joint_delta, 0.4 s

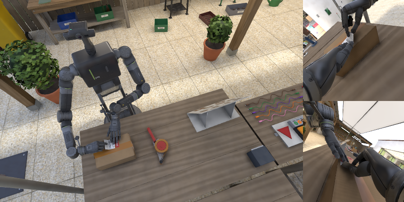R joints 30 32 -19 63 119 -78 -85, 495 -194 133, 8 70 -71, 22 68 70, 0, tips 15 42 124, 16 53 125, 6 45 63, -10 43 56, -22 42 51. L joints 36 10 -67 101 11 -70 49, 408 -103 79, 5 -14 -99, -89 44 -11, 32, tips 55 -104 75, 27 -144 96, 4 -156 98, -18 -147 95, -40 -121 88. Torso joints 377. Base. Camera 996 1 1281, -50 21 -84, 46 89 -5

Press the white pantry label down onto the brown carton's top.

R499486517470527478477500t500497500i500502500m500500500r500500500l500500500 L504497501488522493492484t501500500i500501502m501508509r500506507l500498497 B500500500
